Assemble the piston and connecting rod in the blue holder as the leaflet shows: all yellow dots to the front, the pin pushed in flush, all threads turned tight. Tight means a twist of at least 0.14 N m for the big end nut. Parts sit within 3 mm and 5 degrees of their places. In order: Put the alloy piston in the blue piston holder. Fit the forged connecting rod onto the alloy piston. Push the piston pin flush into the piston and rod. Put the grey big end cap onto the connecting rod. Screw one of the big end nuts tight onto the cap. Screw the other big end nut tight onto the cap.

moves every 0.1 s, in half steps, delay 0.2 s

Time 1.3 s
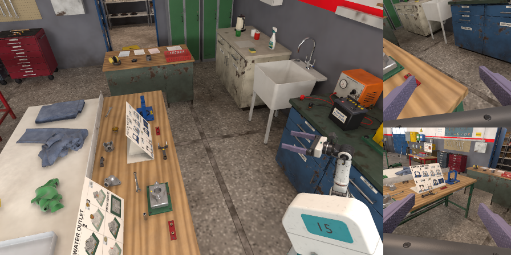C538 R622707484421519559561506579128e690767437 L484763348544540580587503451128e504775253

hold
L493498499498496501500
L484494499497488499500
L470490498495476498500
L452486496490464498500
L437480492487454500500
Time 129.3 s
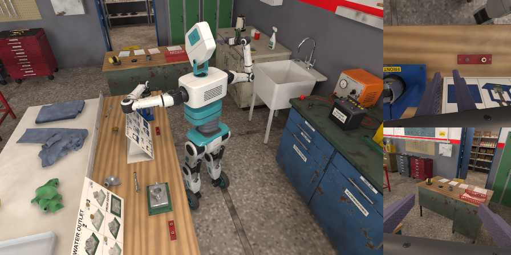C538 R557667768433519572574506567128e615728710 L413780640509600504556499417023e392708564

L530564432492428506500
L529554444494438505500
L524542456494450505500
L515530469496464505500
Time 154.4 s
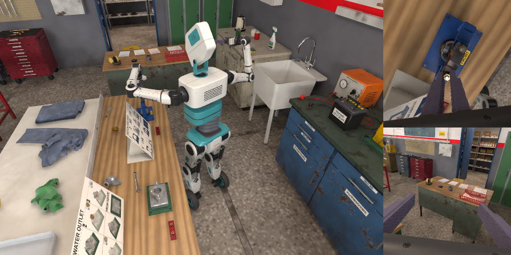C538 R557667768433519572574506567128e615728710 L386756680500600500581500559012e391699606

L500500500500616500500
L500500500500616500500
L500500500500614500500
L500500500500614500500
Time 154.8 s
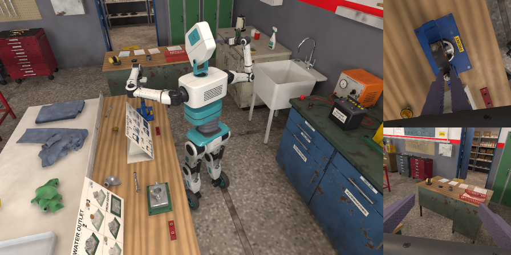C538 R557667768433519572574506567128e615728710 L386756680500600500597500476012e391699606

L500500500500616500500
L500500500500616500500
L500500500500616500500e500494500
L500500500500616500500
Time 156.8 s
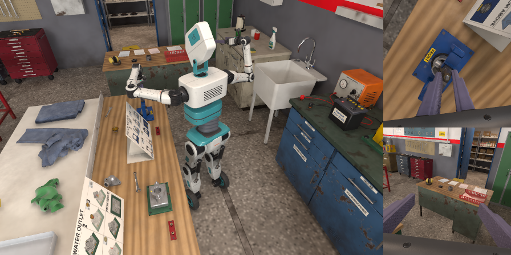C538 R557667768433519572574506567128e615728710 L386757680500600500465500406020e391699606

L500500500502386499500
L500500500500384500500
L500500500500384500500e500496500
L500500500500384500500
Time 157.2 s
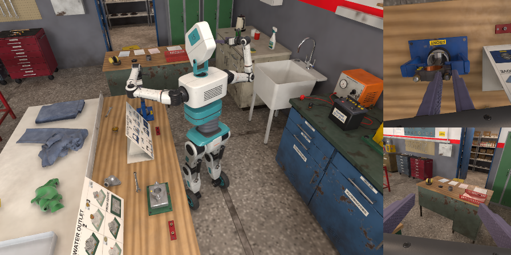C538 R557667768433519572574506567128e615728710 L386757680500600500549500413020e391700606

L500500500500384500500
L500500500500386500500
L500500500500386500500
L500500500500384500500
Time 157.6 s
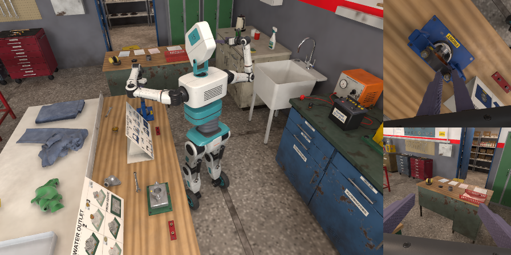C538 R557667768433519572574506567128e615728710 L386757680500600500598500482020e391699606

L500500500500384500500e500494500
L500500500500386500500
L500500500500386500500
L500500500500384500500
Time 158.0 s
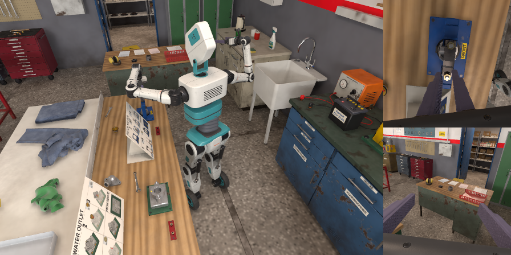C538 R557667768433519572574506567128e615728710 L386756680500600500577500563020e391698606

L500500500500384500500
L500500500500384500500
L500500500500384500500
L500500500500386500500
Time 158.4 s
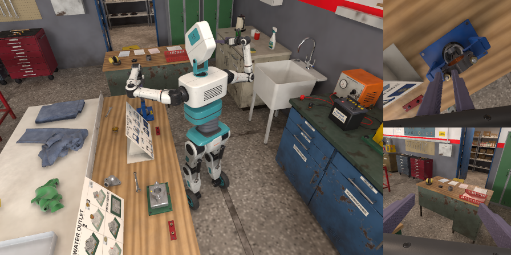C538 R557667768433519572574506567128e615728710 L386757680500600500501500600020e391699606

L500500500500394500480e501490502
L500500500500432500500
hold
hold
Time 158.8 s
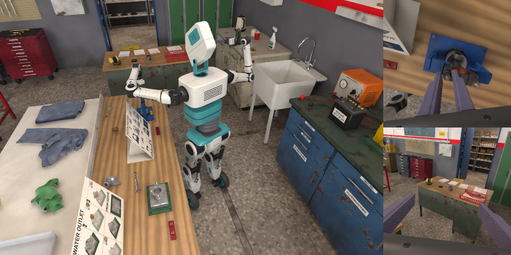C538 R557668768433519572574506567128e616728710 L386757680500600500429500570020e391698606

hold
hold
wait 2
L500500500500546500500
L500500500500594500500
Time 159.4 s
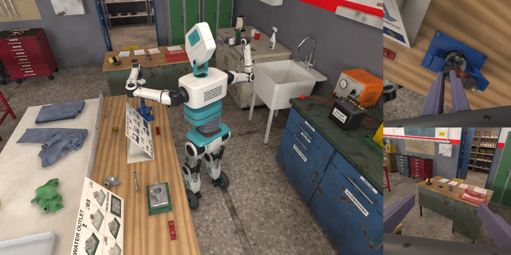C538 R557667768433519572574506567128e615728710 L386757680500600500426500567012e391698606

L500500500500612500500
L500500500500612500500
L500500500501612502500
L500500500501612502500
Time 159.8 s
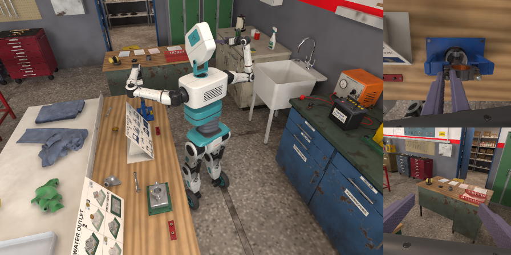C538 R557667768433519572574506567128e615728710 L386757680500600500484500599012e391699606

L500500500500612500500
L500500500500612500500
L500500500500612500500
L500500500500612500500
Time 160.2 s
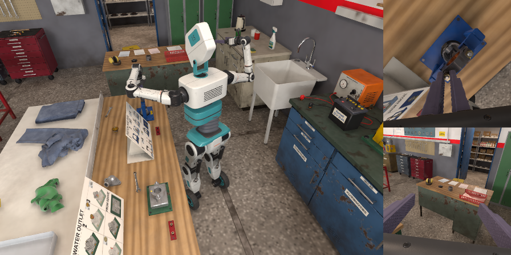C538 R557667768433519572574506567128e615728710 L386757680500600500563500578012e391699606

L500500500500612500500
L500500500500614500500e500492500
L500500500500614500500
L500500500500612500500
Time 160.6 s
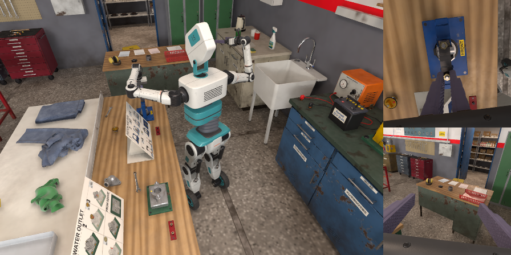C538 R557667768433519572574506567128e615728710 L386757680500600500600500504012e391699606

L500500500500612500500
L500500500500612500500
L500500500500612500500
L500500500500612500500
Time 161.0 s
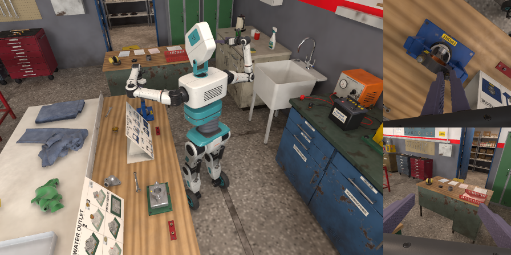C538 R557667768433519572574506567128e615728710 L386757680500600500569500427012e391699606

L500500500500612500500
L500500500500612500500
L500500500500612500500
L500500500500610500500
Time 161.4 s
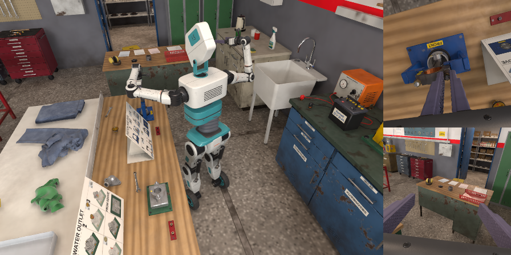C538 R557667768433519572574506567128e615728710 L386757680500600500491500400012e391699606

L500500500500600500500
L500500500500584500500
L500500500500566500500
L500500500500550500500
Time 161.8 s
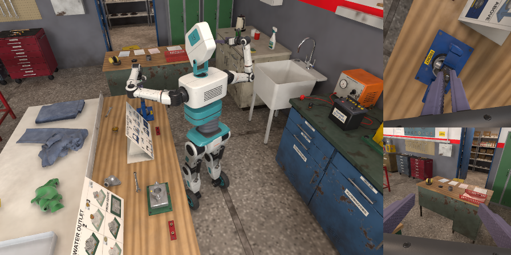C538 R557667768433519572574506567128e615728710 L386757680500600500424500435012e391700606

L502500499500530500500
hold
hold
L500500500500504500510
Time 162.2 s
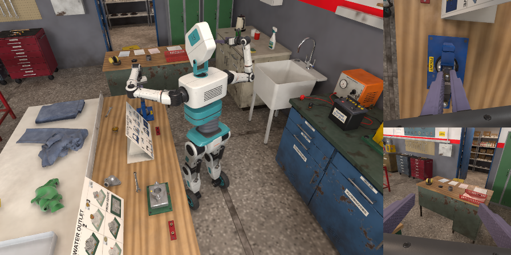C538 R557667768433519572574506567128e615728710 L386757680500600500409500458012e391700606

hold
hold
hold
hold
hold
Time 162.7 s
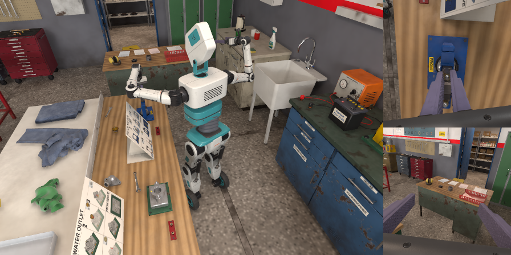C538 R557667768433519572574506567128e615728710 L386757680500600500409500459022e391700606

L500496500500500500504e500492500
L500478500e501484502
L502460499503498501540e500482496
L508454498507488501540e498480488
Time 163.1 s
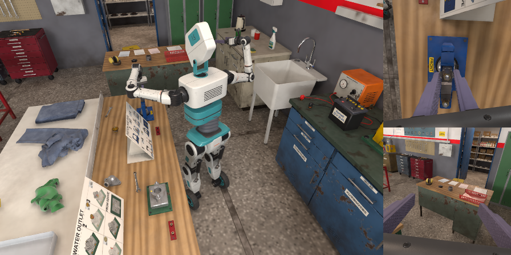C538 R557667768433519572574506567128e615728710 L386756680500600500408500460026e391698606

L513456495511476499532e495488473
L520466496516462501500e493492465
L529474494520450503500
L538476491520440508500
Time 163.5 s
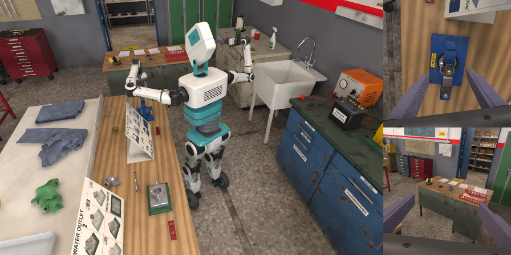C538 R557667768433519572574506567128e615728710 L388746680499600506414503449080e390695601

L544476488515434512500
L548484488512436519500
L548490488509442525500
L542496489506452524500
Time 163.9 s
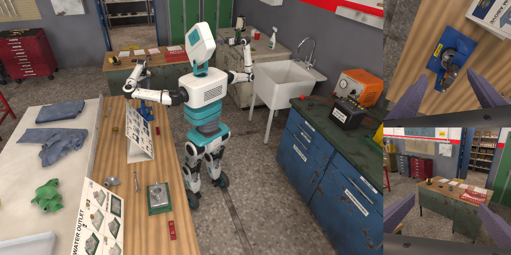C538 R557667768433519572574506567128e615728710 L396741677485597517445506416080e390693596

L534500491502462521500e512474544
L524502494502474517500e512472536
L518502495501484511500e510476524
L509502495500492504500
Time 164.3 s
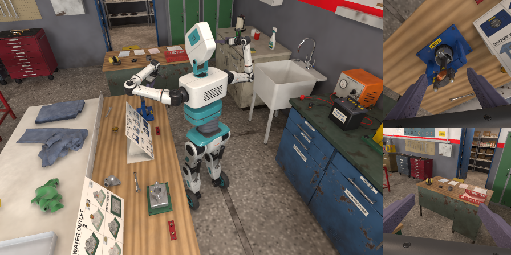C538 R557667768433519572574506567128e615728710 L405741675463592512475503403080e392688604

L502500499
hold
hold
hold
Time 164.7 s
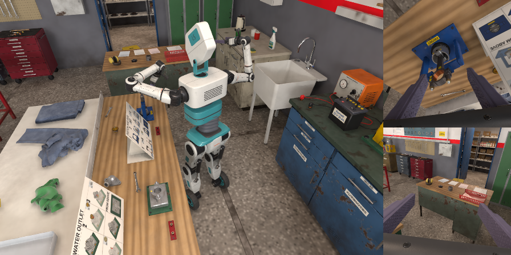C538 R557667768433519572574506567128e615728710 L407741675459590511480502402080e393686605

hold
hold
hold
hold
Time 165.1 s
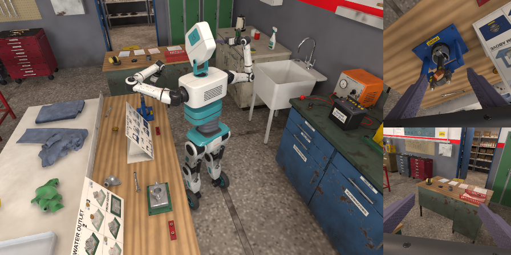C538 R557667768433519572574506567128e615728710 L407741675459591511480502402080e393686605

hold
hold
hold
hold
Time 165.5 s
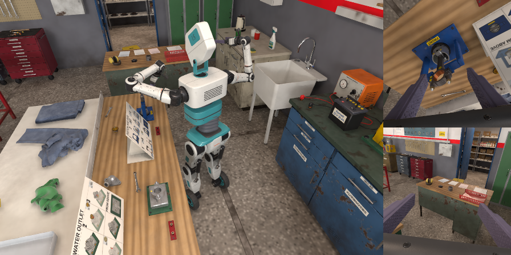C538 R557667768433519572574506567128e615728710 L407741675459591511480502402080e393686605

done
